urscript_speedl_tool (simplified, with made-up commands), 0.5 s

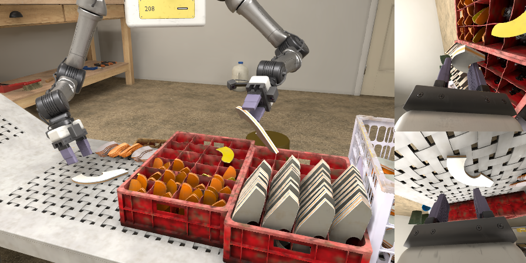R -367 434 878, 39 91 -18, 41 0 91, 52. L 153 282 844, -44 49 -76, 36 86 35, 36. Base. Camera 825, 0 37 93, 100 0 0

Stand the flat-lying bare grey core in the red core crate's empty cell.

right: speedl(in_tool([0.000, 0.000, 0.000, 0.00, 0.00, 0.00]), a=5)
right: rq_move(114)
left: speedl(in_tool([-0.123, -0.017, -0.003, 0.15, -0.49, -1.37]), a=5)
left: rq_move(255)
set_base([0.000, 0.000, 0.000])
